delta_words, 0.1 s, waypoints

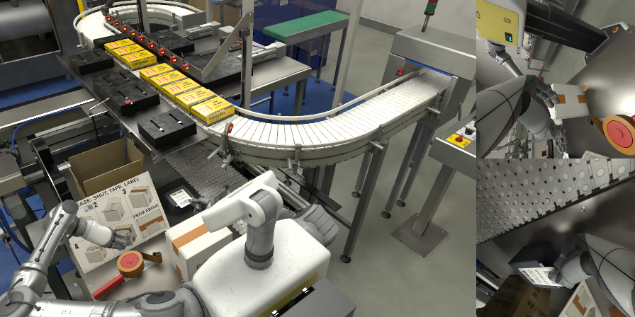R -217 1286 1272, -93 0 37, 0 100 0, 0, tips 18 44 134, 18 57 135, 7 47 75, -11 44 67. L -435 1073 858, 26 79 56, -91 0 42, 46, tips 14 -20 134, 25 -81 135, 7 -82 136, -12 -82 131. Base. Camera 1362, 1 62 78, 100 -1 0

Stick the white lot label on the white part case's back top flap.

R up 10t500506499i501494498m500500497r500500497 L right 0 open 1t500500500r500501500 B500500500
